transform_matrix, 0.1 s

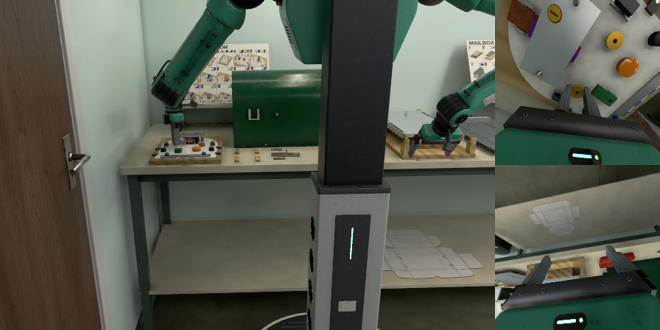R 200 -342 94, 59 0 -81, 0 100 0, 110. L 565 539 46, -1 1 -100, -91 -41 1, 23. Base. Camera -1178 272 532, 95 -1 -32, -2 -100 -1
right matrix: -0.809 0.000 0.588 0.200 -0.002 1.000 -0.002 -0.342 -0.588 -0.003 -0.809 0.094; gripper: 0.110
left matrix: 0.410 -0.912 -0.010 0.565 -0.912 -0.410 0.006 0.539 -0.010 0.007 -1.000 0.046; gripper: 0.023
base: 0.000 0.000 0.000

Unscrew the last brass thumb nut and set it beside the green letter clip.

left matrix: 0.410 -0.912 -0.001 0.565 -0.912 -0.410 -0.001 0.540 0.000 0.002 -1.000 0.038; gripper: 0.014
